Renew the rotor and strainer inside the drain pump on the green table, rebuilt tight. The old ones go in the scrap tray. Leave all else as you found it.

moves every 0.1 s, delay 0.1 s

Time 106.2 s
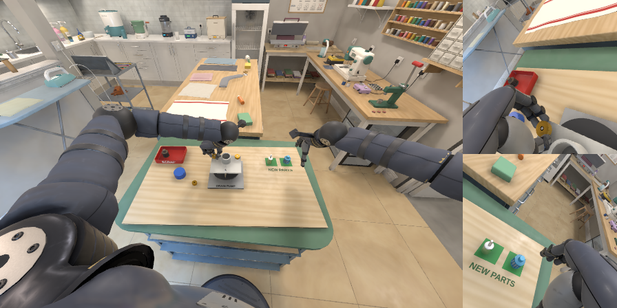C546 R575621364500600500514500599096t515488623i521606624m504606625r487607622l472604602e610555270 L481630370501600500581500442015t514469624i524439625m506439625r490458557l479459551e425559332 E522546

L499500499499447500500t503487496i499507498r500498499e537495508
R500499500 L500500500499451500500e533485506
L500500499500459500500t502489497i498506498m500504498e526483504
Re501500500 L499499499501472500500t502488497m500505498e516488502
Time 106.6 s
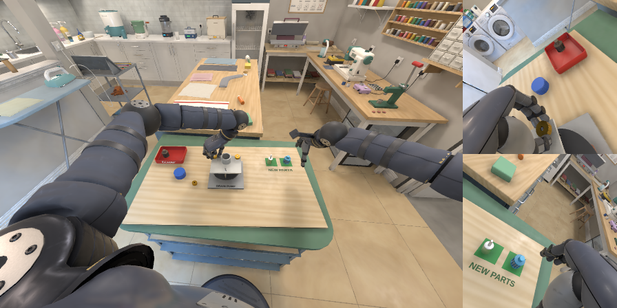C546 R575621364500600500514500599096t515488623i521606624m504606625r487607622l472604602e610554270 L481629370500600500598500521016t515469624i524439625m506439625r490457556l478459551e443556335 E522546

L499499500500487500500t502486496i498508498m500506498
Lt502486496i499507498m500505498
hold
Lt502488497
Li498506498
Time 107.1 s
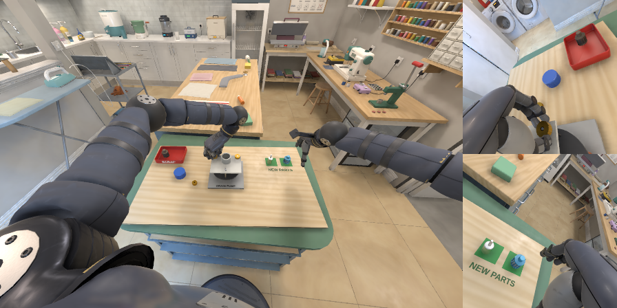C546 R575621364500600500514500599096t515488623i521606624m504606625r487607622l472604602e610554270 L481629370500600500595500532016t515470624i524439626m506439625r490457556l478459551e445555336 E522546

Lt502489497m500504498
L499499499i498505498
Li499505498
Lt502487496i499506498
L499499499t502484495i499508498m500506498
Lt503482494i498509497m500507497
R499499500 Lt502485496i499507498m500505498
L498496499500502500500t501494499i499502499m500502499
L497492499500508500500t500501500i500499500m500499500
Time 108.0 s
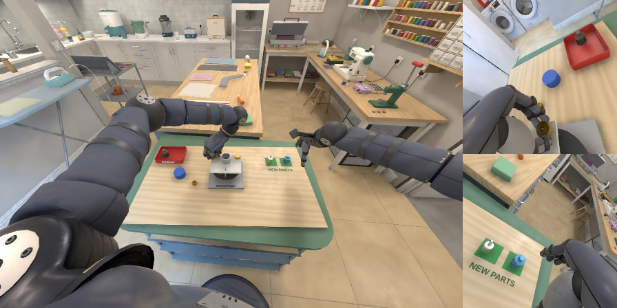C546 R575621364500600500514500599096t515488623i521606624m504606625r487607622l472604602e610554270 L481629370500600500595500531016t515470624i524439625m506439625r490457556l478459551e444554335 E522546

L497490499500524500500t500502500i500497500m500497500
L498491500500541500500t500502499i500496500m500496500e484483498
L499495500500549500500t500503500i500495500m500495500e478482496
R500500499 L500498500500550500500t500502500i500495500m500495500r500502504l500500502e475486495
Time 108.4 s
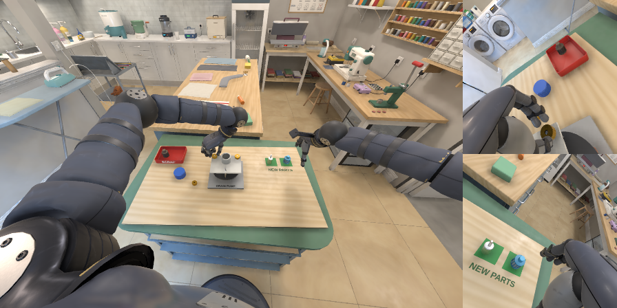C546 R575621364500600500514500599096t515488623i521606624m504606625r487607622l472604602e610554271 L480626370500600500600500497021t515472624i524437625m506437625r490457556l478459551e440550335 E522546

L501501500500550500500r500501503l500501503
L501502501500550500500r500502507l501502506e468490491
L501503500500550500500r500500504l500501503
L501504498500551500500r500500504
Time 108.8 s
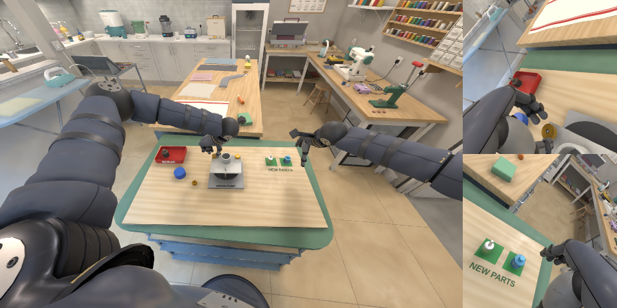C546 R575621364500600500514500599096t515488623i521606624m504606625r487607622l472604602e610554270 L480626370500600500563500422028t515474624i524432625m507432625r490459561l479460555e424544331 E522546

L500503498500551499500r500500502l500500502e456507482
L500501499500550499500r500500502l500500503
R500500500 L499500500500550499500l500500502e458510477
L499500501500549499500r500501501l500500502
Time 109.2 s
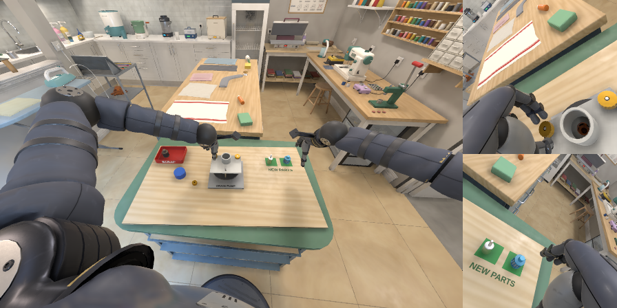C546 R575621364500600500514500599096t515488623i521606624m504606625r487607622l472604602e611554271 L481628370499600499490499400028t515475624i524432625m507432625r490459564l478460558e405547322 E522546

L499501501501542499500r500501501l501500501
L500501501501534499500r500501501
L500503501500529500500l501501501
L499503501500527500500r500500501
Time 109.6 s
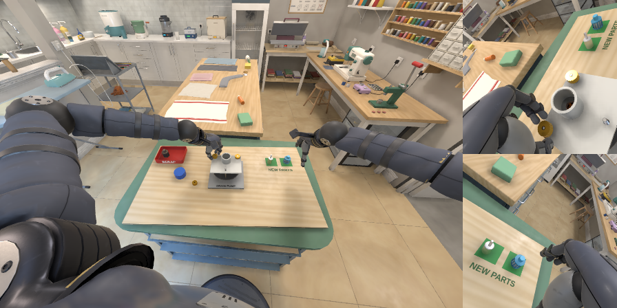C546 R575621364500600500514500599096t515488623i521606624m504606625r487607622l472604602e611554271 L481628370500600500435500424028t515475624i524432625m507432625r490460565l479460559e400547318 E522546

L499502501500526500500
L499501501500524500500e497511499
L500501500500515500500
L499501500500506500500
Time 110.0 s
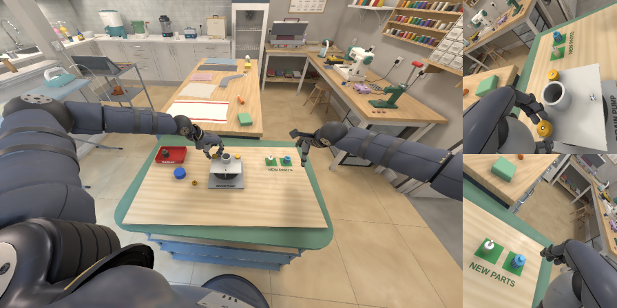C546 R575621364500600500514500599096t515488623i521606624m504606625r487607622l472604602e610554271 L481629370500600500414500449028t515475624i524432625m507432625r490460566l479461560e399548318 E522546

L501500500
L501500499
Lt500497500i500503500m500503500
L500500499500499500500t500496500i500505500m500505500
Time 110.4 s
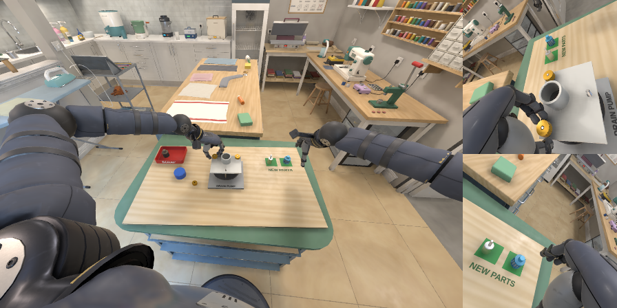C546 R575621364500600500514500599096t515488623i521606624m504606625r487607622l472604602e610554271 L481629370500600500411500454028t515474624i524432625m507432625r490460566l479461560e399550318 E522546

L500501499500498500500t500496500i500505500
L500501500500497500500t500496500i500504500m500504500
L500501500500497500500t500499500i500501500m500501500
L500500499500497500500t501491497i499504498m500504498r500500498l500499498
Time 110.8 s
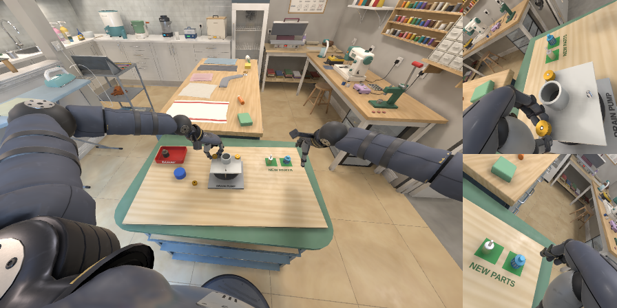C546 R575621364500600500514500599096t515488623i521606624m504606625r487607622l472604602e610554271 L481630370500600500413500451019t515470624i524436626m507436625r490460566l479461560e399549318 E522546

L500500499500496500500t502482494i498508497m499508496r500500497l500500497
L499501499500489500500t503477491i498511496m499511495l501500497e497503498
L500500499500480500500t503479492r500500497l501500497e497508498
L500500499500474500500t503479492i498512496m500512495r500500497
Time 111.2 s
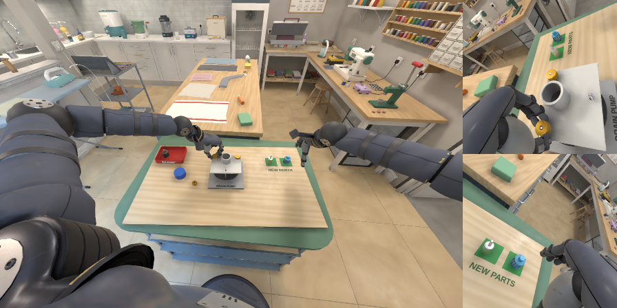C546 R575621364500600500514500599096t515488623i521606624m504606625r487607622l472604602e610554270 L481630370500600500418500443016t515468623i523437625m506437624r490460563l479461557e399549318 E522546

L500500500500470500500l500500498
L500500500500467500500r500500497l500500498
L500500500500463500500t502479492l500500498
R499500500 L500500500500456500500
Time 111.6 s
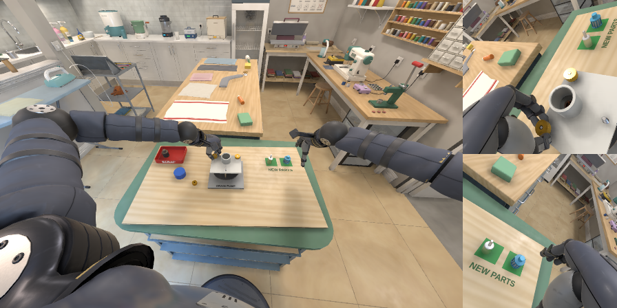C546 R575621364500600500514500599096t515488623i521606624m504606625r487607622l472604602e610554271 L481630370500600500455500411015t516467623i524437625m507437624r491460560l479461554e400553319 E522546

L500500500500449500500r500499498l500499498e531504521
L500500500500446500500
L499500500500446500500
L499500500500446500500m499511496r499499498l500499499e543508519
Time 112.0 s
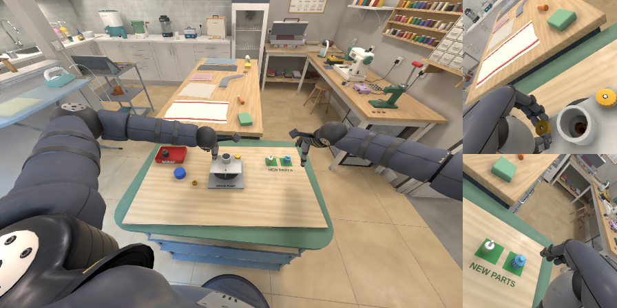C546 R575621364500600500514500599096t515488623i521606624m504606625r487607622l472604602e610554271 L481630370501600500529500404015t515467623i523438625m507437624r491459558l479460552e415556328 E522546

L499500500499446501500
L499500500499446501500e540509512
L499500500500446500500t501479492r500498499l500499499
L498501499500446500500e534504507
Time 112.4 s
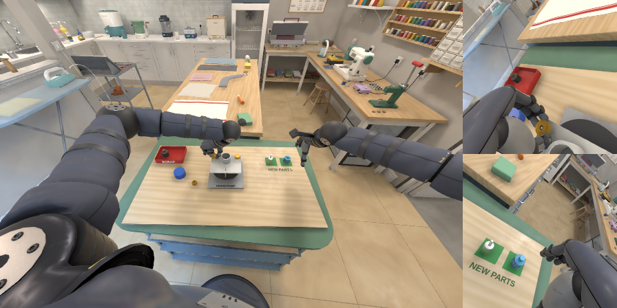C546 R575621364500600500514500599096t515488623i521606624m504606625r487607622l472604602e610554271 L481630370501600500590500456015t515468623i523438625m506438625r490458556l478459551e432561334 E522546

L498501499499450501500e532492506
R501499499 L499500499499458501500e529485505
L500500499500469500500e520487503
L499500499500484500500
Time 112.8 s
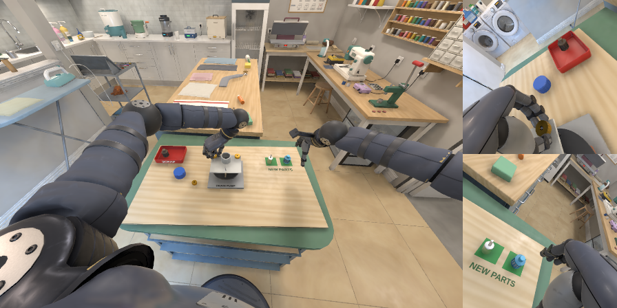C546 R575621364500600500514500599096t515488623i521606624m504606625r487607622l472604602e610554270 L481630370500600500597500524015t516468623i523438625m506438625r490457556l478458550e444556335 E522546

hold
L499500499500500500500
hold
L499499498500502499500t500485495i499507498m500506497
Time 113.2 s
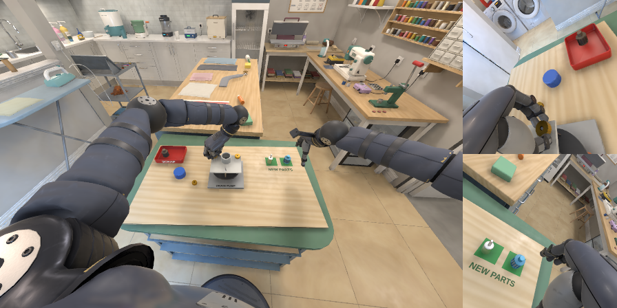C546 R575620364500600500514500599096t515488623i521606624m504606625r487607622l472604602e610554270 L481629370499600500594501533015t515468623i523438625m506438625r490457556l478458550e445556335 E522546

Re500500501 L498495498500505499500t500496499i500502499m500502499e497491500
L498492498500513500500t500501500i500499500m500499500e495483499
L498490499501530500500t500502500i500497500m500497500e491478499
L498492500501545500500t499502499i500496500m500496500e481479497
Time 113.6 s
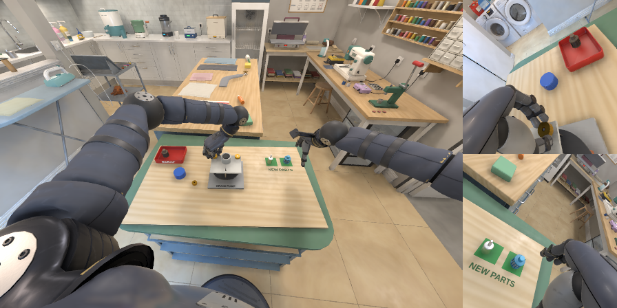C546 R575621364500600500514500599096t515488623i521606624m504606625r487607622l472604602e610554270 L481627370500600500599500511019t516471624i524437625m506437625r490457556l478458550e443550335 E522546

L498496500500550500500t500503500m500496500
L499500501500551500500t499503500i500497500m500496500r500502504l500502504
L500501501500551500500m500497501l500501503
L501502501500550500500t500502501i500498501r500502507l501502506
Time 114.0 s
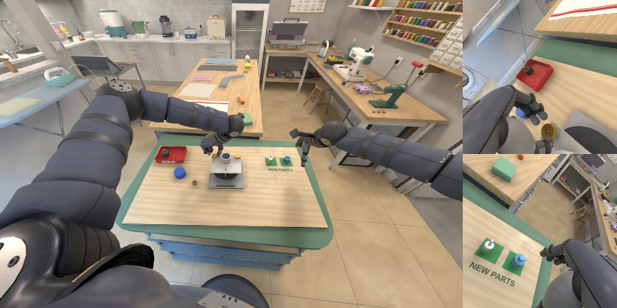C546 R575621364500600500514500599096t515488623i521606624m504606625r487607622l472604602e611554270 L481626370500600500579500438026t515474624i524433625m506432625r490458559l478459553e431545333 E522546

L501504499500550500500r500500504l501501502
L501504498500550499500r500500502l501502503
L500502498500550499500r500500502l501501503e455509481
L500500500500551500500
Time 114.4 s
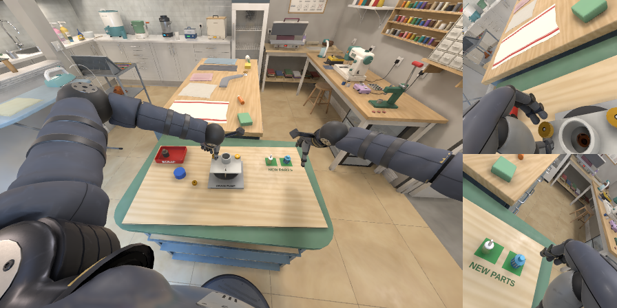C546 R575621364500600500514500599096t515488623i521606624m504606625r487607622l472604602e610554271 L481628370500600500514500401029t515475625i524432626m506431625r490459563l479461557e413546327 E522546

L499500500500551500500r500500502l500500502
L499500500500547499500r500500502
L499501501500539499500e484494488
L500502501500532499500r500501501
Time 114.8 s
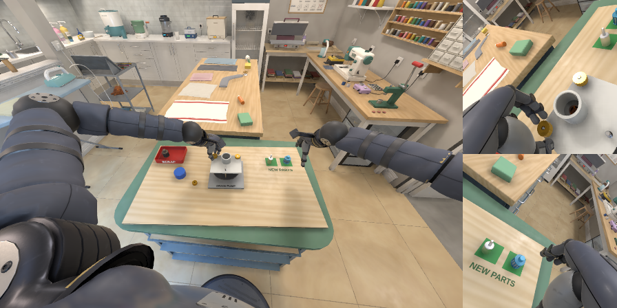C546 R575621364500600500514500599096t515488623i521606624m504606625r487607622l472604602e611554270 L481628370499600500447499415029t515475625i524432626m506431625r490459565l479461559e401545319 E522546

L500502501500529499500
L500503501500527500500l500500501
L500502502500524500500e500505501
L499502501500521500500
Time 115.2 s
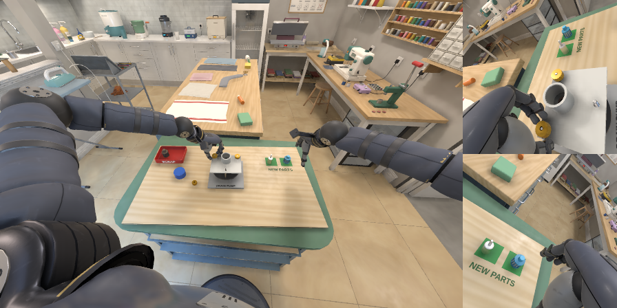C546 R575621364500600500514500599096t515488623i521606624m504606625r487607622l472604602e610554270 L481629370500600500418500443029t515475625i524432626m506431625r490460566l478461560e401544319 E522546

L499502500500513500500e495513498
L500500500
hold
hold
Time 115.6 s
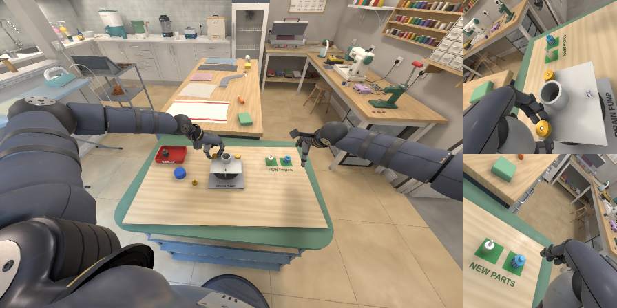C546 R575621364500600500514500599096t515488623i521606624m504606625r487607622l472604602e611554270 L481630370500600500412500453029t515475625i524432626m506431625r490460566l478461560e400548319 E522546

hold
Lt500498500i500502500m500501500
L499500499500499500500t500494500i500506500m500505500
L498500499500498500500m500505500
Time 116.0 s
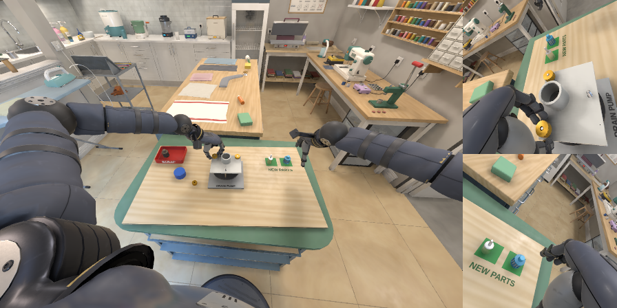C546 R575621364500600500514500599096t515488623i521606624m504606625r487607622l472604602e611554270 L481630370500600500412500452025t515473625i524434626m506433626r490460566l478461560e400548319 E522546

L499499499500498500500t500495500i500505500m500505500e497503498
L500500499500497500500t500495499i499503499m500502499l500499499e498506499
L499500500500497500500t501488496i499507497m500505497r500500498l501499498
L499500499500496500500t502482493i498509496m500508496r500500497l501500497
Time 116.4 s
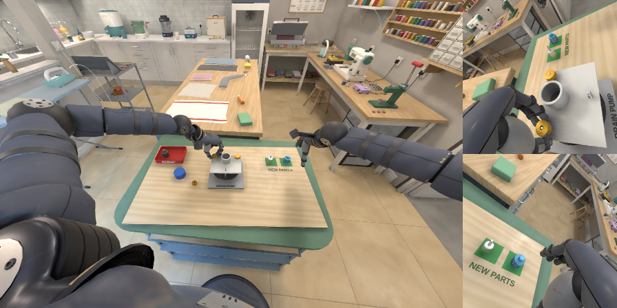C546 R575621364500600500514500599096t515488623i521606624m504606625r487607622l472604602e610554270 L480630370500600500414500449018t515469624i524436626m506436625r490460565l479461559e399549318 E522546

R499500500 L499500499500487500500i499510497r500500497l501500497e496503497
L499499499500478500500t502482493i498511496m500509496r500500497e494510496
L500499499500472500500m500510496r500500497l501500498
L500500500500468500500t503481493i498512496r500500497l500500498
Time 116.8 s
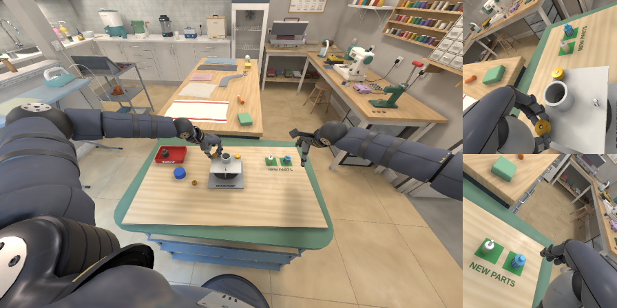C546 R575621364500600500514500599096t515488623i521606624m504606625r487607622l472604602e610554270 L480630369500600499428499431016t515467623i524436625m506436625r490460562l479461556e397551317 E522546

L500499500500466500500t503480493i498513496m499511495r500500497l500500498
L500499500500461500500i498512496l500500498
L500499500500453500500r500499497l500499498e524504517
L499499501500448500500
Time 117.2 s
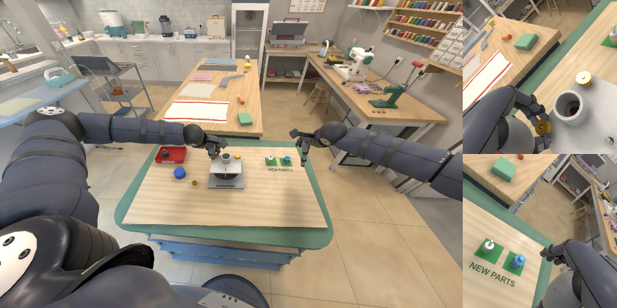C546 R575621364500600500514500599096t515488623i521606624m504606625r487607622l472604602e610554271 L481630370500600499476499403015t515467623i524436625m506437624r491460559l479461553e401554320 E522546

L499499501500446501500e539503523
L499499501500446501500t503479492m500508497r499499499l500499499
L499499501500446501500
L498499501500446501500e543509515
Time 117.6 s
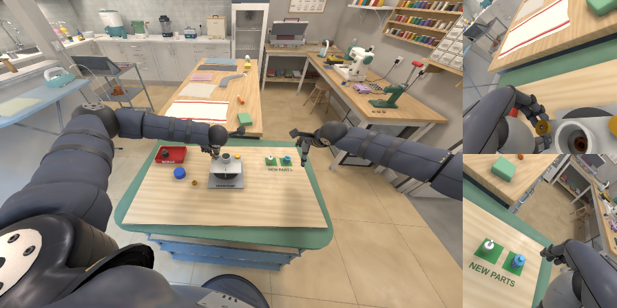C546 R575621364500600500514500599096t515488623i521606624m504606625r487607622l472604602e610554271 L481629370501600500562500421015t515467624i524437625m506438624r490459557l478459552e421558331 E522546

L498500501500446501500r500498499l500499499
L498500500500446500500e535510508
L497500500499446500500e534499507
L498500500499451500500e532488506
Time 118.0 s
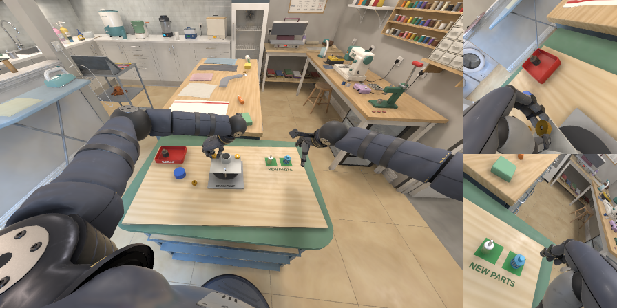C546 R575621364500600500514500599096t515488623i521606624m504606625r487607622l472604602e610554270 L481629370501600500600499490015t515468624i524438624m506438624r490457556l478458551e437560334 E522546

L498499499500459501500e524483503
L498499499500473500500e515488502
L498500499500488500500
L497499499
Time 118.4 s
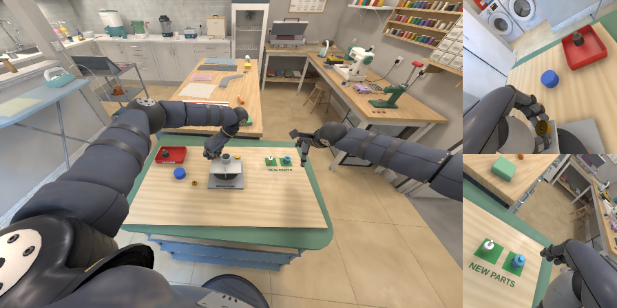C546 R575621364500600500514500599096t515488623i521606624m504606625r487607622l472604602e610554270 L481629370500600501595500531015t515468624i524438625m506438624r490457556l478458551e444556335 E522546

R500498499 L498499499
hold
L498497499499502499500t502488497i499505499m500504499
L497493499499505499500t500501500i500501500m500501500e496490500
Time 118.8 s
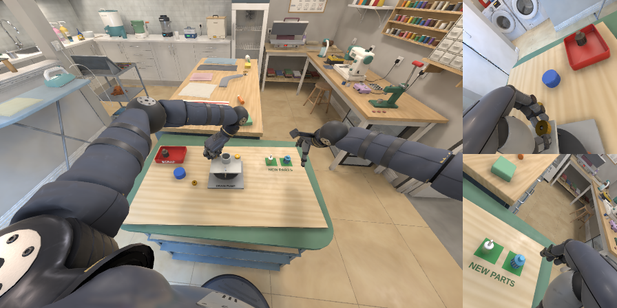C546 R575621364500600500514500599096t515488623i521606624m504606625r487607622l472604602e610554270 L481629370500600500595500531015t515468624i524438625m506438624r490457556l478458551e444556335 E522546

L496490499500517500500t500502500i500499500m500499500e494480499
L497490499500535500500t500502500i500497500m500497500e487477498
L498494499500547500500t500502499i500495500m500495500e481481497
L499497500500550500500t500502500i500497500m500497500e472487495
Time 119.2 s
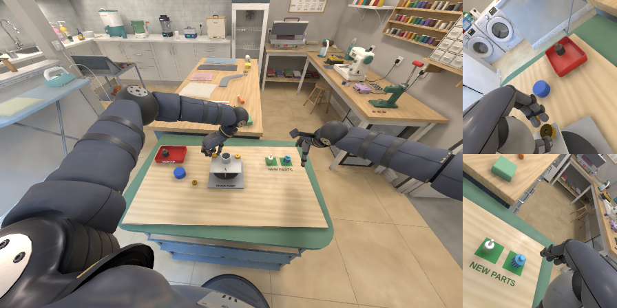C546 R575621364500600500514500599096t515488623i521606624m504606625r487607622l472604602e610555270 L480626370500600500600500495021t515472624i524436625m506436624r490457556l478458551e442549335 E522546

L499501501500551500500t500503500i500498500m500497500r500501502l500500503
L501502502500551500500i500498500r500502506l501502505
L501503500500550500500r500502504l501503505e467491490
L501504498500550500500r500503504l501502504
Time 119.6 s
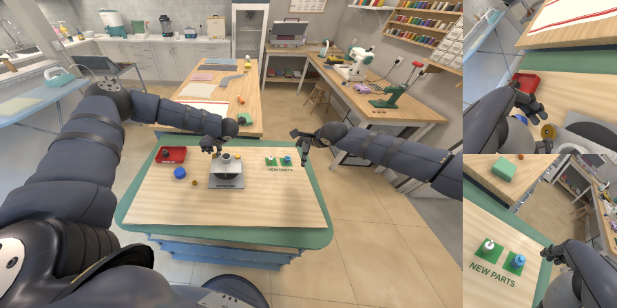C546 R575621364500600500514500599096t515488623i521606624m504606625r487607622l472604602e611554270 L481626370500600500568500427027t515474624i524433625m506433624r490459560l478459554e429545332 E522546

L501503498500550500500i500499501m501499501r500502503l500500503
L500501499500550499500r500501503l500500503e452513479
L499500500500550499500
L498501501500550500500r500500502
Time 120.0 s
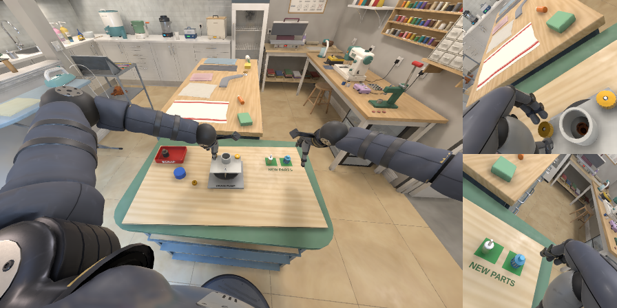C546 R575620364500600500514500599096t515488623i521606624m504606625r487607622l472604602e611554270 L481627370500600500489500401028t515475624i524431626m507431625r490461564l478461559e407547323 E522546

L500500501500546500500r500499502
L500501500500537499500e487494490
L500502501500530499500
L500503501500528500500
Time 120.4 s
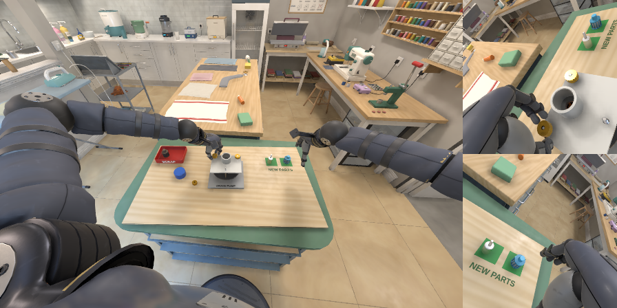C546 R575621364500600500514500599096t515488623i521606624m504606625r487607622l472604602e610554271 L481628370500600500435500424028t515475624i524431626m507431625r490460566l478461559e400545319 E522546

L499503501500526500500
L499501502500524500500e497509499
L499501501500519500500
L499501499500510499500
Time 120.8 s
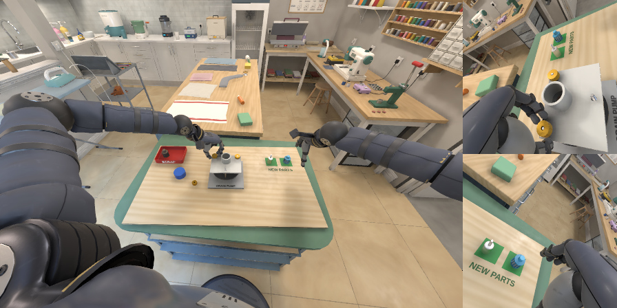C546 R575621364500600500514500599096t515488623i521606624m504606625r487607622l472604602e610554270 L481629370499600500414499449028t515475624i524431626m507431625r490460566l478461559e400545319 E522546

hold
hold
hold
hold
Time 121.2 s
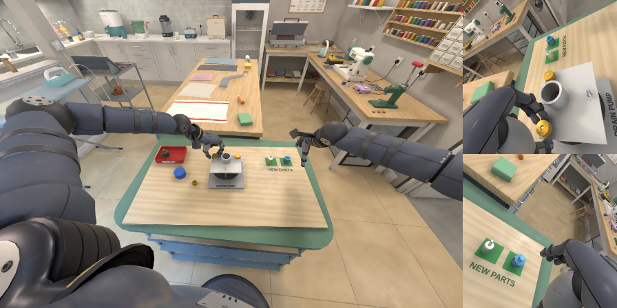C546 R575621364500600500514500599096t515488623i521606624m504606625r487607622l472604602e610554271 L481629370500600500412500453028t515475624i524431626m507431625r490460566l478461559e400548319 E522546

L500501500
hold
hold
hold
L501500499500499500500t500496500i500506500m500505500e498503499
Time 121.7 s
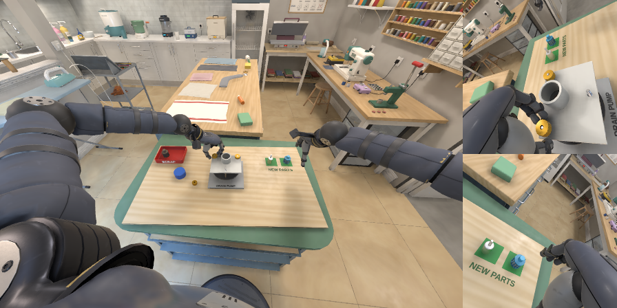C546 R575621364500600500514500599096t515488623i521606624m504606625r487607622l472604602e611554270 L481629370500600500412500453028t515475624i524431626m507431625r490460566l478461559e400548319 E522546

L501500499500498500500e498505499
L500499500500498500500t500496500i500506500m500506500e497503498
L500499500500498500500t500496500e500502500
L500500500500497500500t500498499i499503499m499502499e500501500
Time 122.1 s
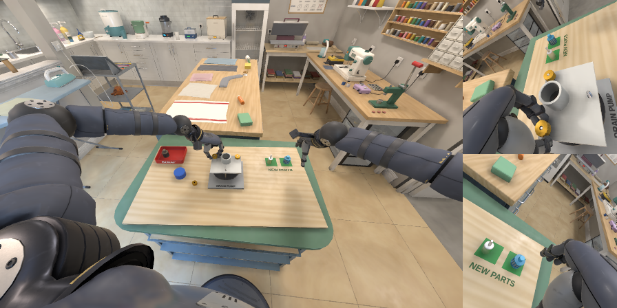C546 R575621364500600500514500599096t515488623i521606624m504606625r487607622l472604602e610555270 L481630370500600500413500451019t515471624i524437626m507436626r490460566l478461559e399550318 E522546

L500500499500495500500t501489497i498507498m499506497r500500498l501500499e500501500
L499500499500487501500t502480493i498511496m499510495r500500497l501500497e497504498
R499500500 L499500499500478501500t503477492i498512496m500511495e494508496
L499500499500472500500t503477492i498514495m500513495r500500497
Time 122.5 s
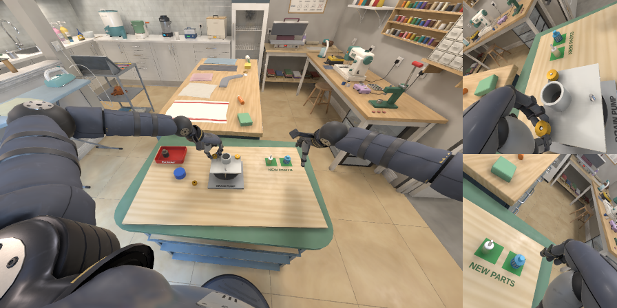C546 R575621364500600500514500599096t515488623i521606624m504606625r487607622l472604602e610555270 L481630370499600500421499439015t514468623i524438625m506437625r490460564l479461557e398551317 E522546

L499499500500468500500t503478492r500500497l500500498
L499499500500466500500l500500498
L500500500500461500500t503481493i497512496m499512495r500500497l500499498
L500500500500453500500t503483494i498511496m499510496l501499498e524503518
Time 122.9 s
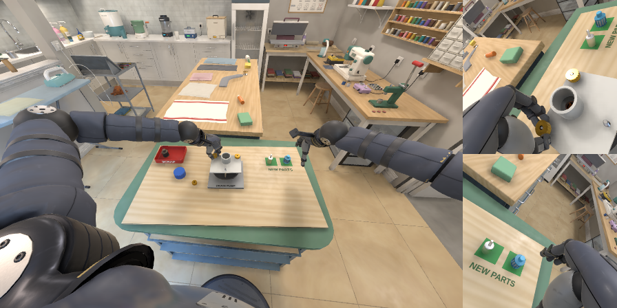C546 R575620364500600500514500599096t515488623i521606624m504606625r487607622l472604602e610554270 L481629370500600500452500412015t514468624i524439625m507437625r490460561l479461555e399553318 E522546

L500500500500448500500t502485495i498510497m499508497r500499497l500499498
L500500500500446500500t502487496i498509497l500499498
L499500500500446500500t501487496e542506521
L499500500500446501500t501488496i498508497m500507497r499499499l500499498
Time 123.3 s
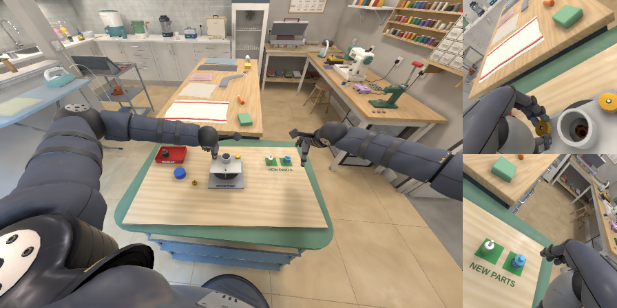C546 R575621364500600500514500599096t515488623i521606624m504606625r487607622l472604602e610554271 L481629370501600500525500403015t515469624i524439625m506438625r490459558l479459553e412556327 E522546

L500500500500446501500
L500500499499446501500t501486496i499508498r500499499e540513511
L500500499499447500500t502481494i498509497m500508497r500498499e538506509
L500500499500447500500t503478492i498511496m499510496e535495507
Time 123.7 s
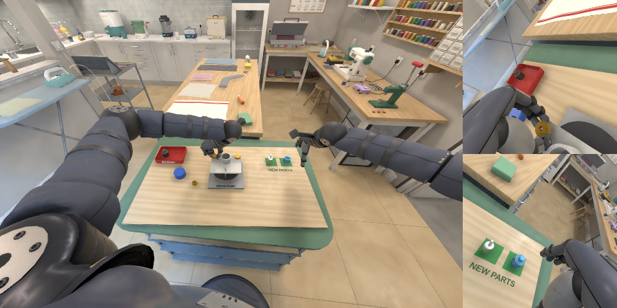C546 R575621364500600500514500599096t515488623i521606624m504606625r487607622l472604602e610555270 L481630370500600500592500462015t514469624i524439625m506438625r490458557l478458551e434561334 E522546

R501499499 L500500499500452501500t504480493m499509496e533486506
L500500499500460501500t502482494i498510497m499508497e527483504
L500499499500473500500t502483495e516489502
L500499499500488499500
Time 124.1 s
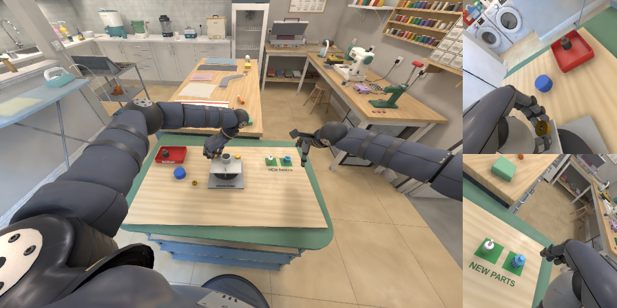C546 R575621364500600500514500599096t515488623i521606624m504606625r487607622l472604602e610554270 L481630370499600500598501522015t515469624i524439625m506438625r490457556l478458551e444556335 E522546

Lt501484495i498510497
Lt501485495i499509497m500507497
L500500499t501487496i499508498m500505498
L500498499500502500500t500493498i499504499m500503499
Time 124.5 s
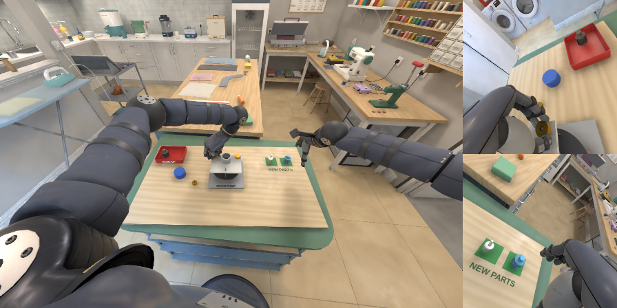C546 R575620364500600500514500599096t515488623i521606624m504606625r487607622l472604602e611554270 L481629370500600500595500532015t515469624i524439626m506438625r490457556l478458551e445555335 E522546

Re501500500 L499494499500505500500t500500501i499500500m500501500e498490500
L498491499500517500500t500502500i499499500m500499500e495480499
L498490499500535500500t500502500i500497500m500497500e488477498
L498493499500547500500t500503499i500496500m500496500
